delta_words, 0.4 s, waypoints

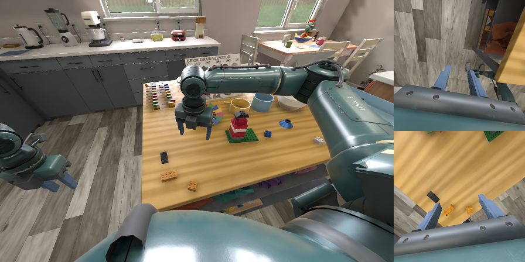R -7 349 350, 1 99 13, 97 2 -24, 88. L -409 407 181, -1 100 0, 98 1 18, 41. Base. Head -20 44. Camera 1338, 0 69 72, 100 0 0

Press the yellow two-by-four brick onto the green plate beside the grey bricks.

R left 97 down 7 near 70 tipaway 2 ccw 29 tipright 1 L right 0 B500500500
